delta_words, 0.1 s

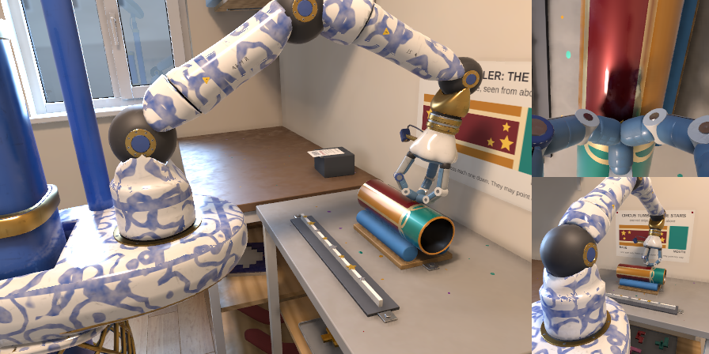R 293 313 723, -26 97 1, 95 26 -16, 0, tips 0 -7 134, 6 4 133, -7 4 134. Base. Camera 429, -2 32 95, 100 6 0

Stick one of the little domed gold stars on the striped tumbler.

R up 3t500504498i497498498m504497497 B500500500
